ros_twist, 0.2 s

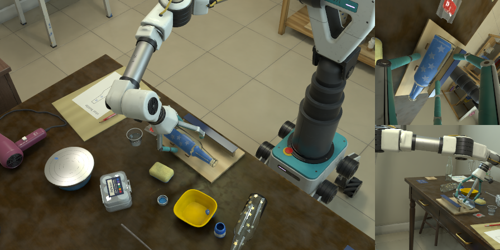R 564 -187 51, -52 1 -86, -86 2 52, 93, tips 0 -55 199, 45 26 199, -45 26 199. Camera 1181 463 1087, -47 -48 -74, -70 72 -3

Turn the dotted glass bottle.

twist: {linear: {x: -0.004, y: -0.003, z: 0.000}, angular: {x: 0.00, y: -0.19, z: 0.00}}
gripper: {position: 0.095}
thumb: {thumb_x: 0.000, thumb_y: 0.000, thumb_z: 0.000}
index: {index_x: 0.000, index_y: 0.000, index_z: 0.000}
middle: {middle_x: 0.000, middle_y: 0.000, middle_z: 0.000}
